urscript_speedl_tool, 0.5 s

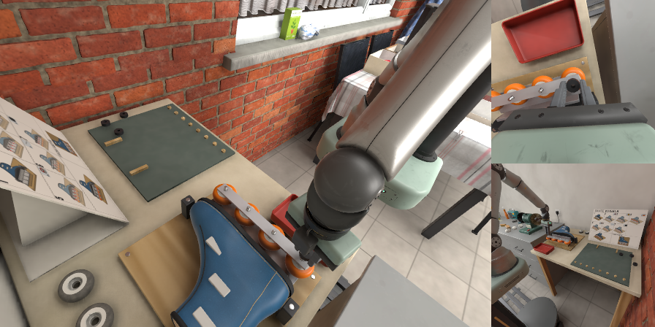R 176 415 211, 11 99 8, 57 0 -82, 26. Base. Camera 526, 10 69 72, 99 -14 0

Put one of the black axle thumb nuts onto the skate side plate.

speedl(in_tool([-0.003, 0.001, 0.021, 0.06, 0.00, -0.47]), a=5)
rq_move(255)
set_base([0.000, 0.000, 0.000])
